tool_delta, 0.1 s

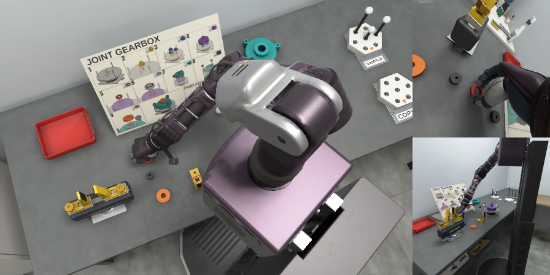R -198 1174 326, 0 100 0, -98 0 -20, 24, tips 13 19 104, 20 56 105, 5 56 105, -9 34 52, -18 33 46. Base. Camera 1207, 0 95 32, 100 0 0

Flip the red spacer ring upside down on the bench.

R503474473500500508485t501510498i499494498m500496499r500500498l501501498 B500500500
